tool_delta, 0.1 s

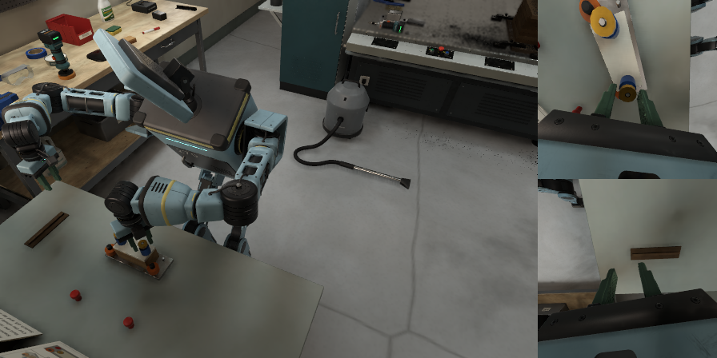R -721 821 797, 0 100 1, -23 1 -97, 37. L -375 873 590, 0 100 -1, 80 1 59, 36. Base. Camera 994, 1 71 71, 100 -1 0

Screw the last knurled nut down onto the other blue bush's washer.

R500500500 L500500500500500500467 B500500500
